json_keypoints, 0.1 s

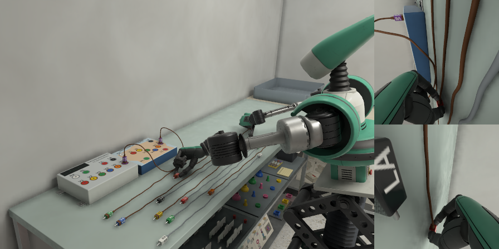R 552 -408 811, 0 -82 -57, 100 0 0, 3, tips 15 33 124, 16 57 125, 7 44 71, -10 40 63, -21 39 57. L 556 269 811, 1 82 -57, -100 0 -1, 1, tips 15 -35 124, 16 -58 126, 6 -43 72, -10 -40 64, -21 -39 58. Base. Camera -100 1155 1419, 54 -77 -34, -82 -58 2
{"right": {"points": [551.7, -309.7, 880.2, 540.9, -408.1, 811.4, 563.6, -408.0, 811.5], "thumb": [14.9, 33.1, 124.2], "index": [15.9, 57.4, 125.2], "middle": [6.7, 44.2, 70.7], "ring": [-9.9, 40.3, 63.1], "little": [-21.3, 39.4, 56.6]}, "left": {"points": [555.4, 170.5, 879.6, 545.6, 269.3, 811.3, 566.6, 269.2, 811.4], "thumb": [14.9, -34.6, 124.1], "index": [15.8, -58.0, 125.6], "middle": [6.3, -43.3, 72.2], "ring": [-9.7, -40.2, 64.1], "little": [-20.9, -39.1, 57.7]}, "base": [0.0, 0.0, 0.000]}

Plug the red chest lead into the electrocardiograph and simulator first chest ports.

{"right": {"points": [549.4, -309.2, 880.3, 539.9, -407.6, 811.5, 559.9, -407.5, 811.5], "thumb": [15.2, 36.7, 123.3], "index": [16.0, 53.9, 124.4], "middle": [6.7, 44.1, 68.3], "ring": [-9.9, 40.3, 60.4], "little": [-21.3, 39.9, 55.0]}, "left": {"points": [553.3, 170.0, 879.7, 543.6, 268.7, 811.4, 563.9, 268.7, 811.5], "thumb": [15.8, -44.8, 120.6], "index": [17.8, -46.1, 121.6], "middle": [6.3, -43.3, 69.3], "ring": [-9.7, -40.2, 61.2], "little": [-20.1, -39.0, 56.0]}, "base": [0.0, -0.1, 0.000]}
